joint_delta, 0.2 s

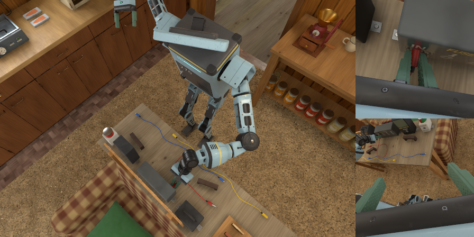R joints 88 122 -20 123 -31 79 12, 230 -369 447, 58 48 -66, 35 -88 -33, 110. L joints 73 49 -57 92 -133 66 38, 635 334 53, 61 0 -79, -1 -100 0, 13. Torso joints 480. Base. Camera 765 553 1308, -31 -34 -89, -67 74 -5

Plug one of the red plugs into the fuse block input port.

L500500500501500500501519 B500500500
